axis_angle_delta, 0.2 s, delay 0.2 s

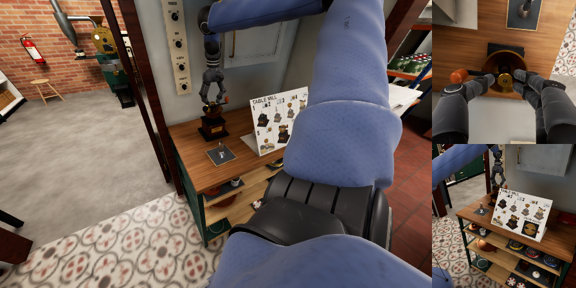R 677 -627 221, 1 1 -100, 27 96 1, 38, tips 0 -31 176, 15 29 178, -15 30 178. Base. Head -46 40. Camera 114 -69 577, 53 -55 -65, -72 -70 0

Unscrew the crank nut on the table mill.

position: -0.1 0.1 -0.1; rotation: 0.01 0.01 -1.00 45.3; gripper: 3.7; thumb: 0.0 0.0 0.0; index: 0.0 0.0 0.0; middle: 0.0 -0.1 0.0
base: 0.0 0.0 0.0
